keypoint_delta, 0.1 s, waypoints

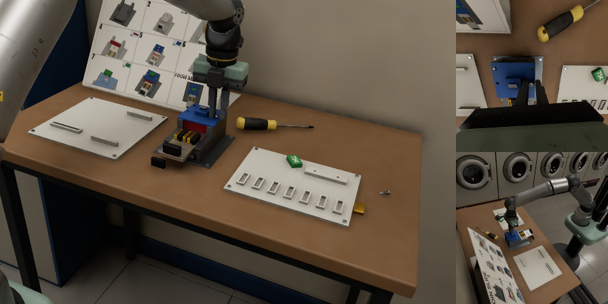R 9 430 872, 0 100 0, 96 0 -29, 14. Camera 513, 4 52 85, 100 -7 0

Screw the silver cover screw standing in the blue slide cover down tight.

R500501501498500488501500510
